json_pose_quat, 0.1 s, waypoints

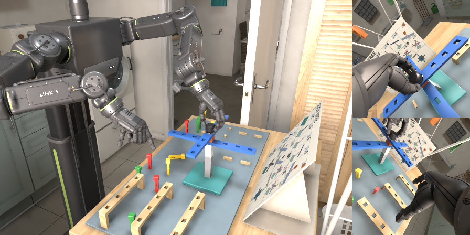R 447 -258 1071, 0 0 -100, 97 26 0, 60, tips 13 -10 103, 13 89 104, 5 36 62, -9 34 56, -18 33 50. L 586 -37 1064, -1 0 -100, -99 15 1, 33, tips 12 -17 104, 20 -62 105, 5 -62 106, -8 -34 51, -18 -33 47. Base. Camera 860 -811 1476, -41 80 -43, 89 45 -2
{"right": {"position": [0.447, -0.258, 1.071], "rotation": [0.002, 0.607, 0.794, -0.001], "gripper": 0.060, "thumb": [0.013, -0.010, 0.103], "index": [0.013, 0.089, 0.104], "middle": [0.005, 0.036, 0.062], "ring": [-0.009, 0.034, 0.056], "little": [-0.018, 0.033, 0.050]}, "left": {"position": [0.586, -0.037, 1.064], "rotation": [0.006, 0.654, -0.757, -0.004], "gripper": 0.033, "thumb": [0.012, -0.017, 0.104], "index": [0.020, -0.062, 0.105], "middle": [0.005, -0.062, 0.106], "ring": [-0.008, -0.034, 0.051], "little": [-0.018, -0.033, 0.047]}, "base": [0.000, 0.000, 0.000]}

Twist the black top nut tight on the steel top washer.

{"right": {"rotation": [0.000, 0.608, 0.794, 0.001], "middle": [0.005, 0.036, 0.061]}, "left": {"position": [0.586, -0.039, 1.064], "rotation": [0.001, 0.879, -0.477, 0.001], "thumb": [0.012, -0.017, 0.105], "index": [0.020, -0.061, 0.105], "middle": [0.005, -0.061, 0.106], "ring": [-0.008, -0.034, 0.054], "little": [-0.018, -0.033, 0.049]}, "base": [0.000, 0.000, -0.001]}
